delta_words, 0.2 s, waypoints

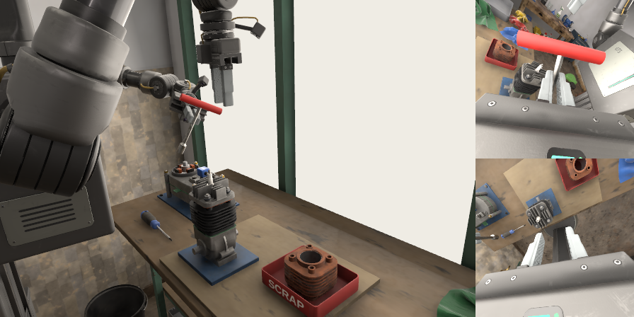R -38 118 740, 0 100 0, 42 0 -91, 40. L -135 202 950, 25 21 -95, -83 -46 -32, 9. Base. Camera 565, -2 32 95, 100 6 0

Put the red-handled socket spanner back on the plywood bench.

R right 0 tipaway 0 L right 23 down 13 away 42 tipaway 5 ccw 8 tipleft 26 close 9 B500500500
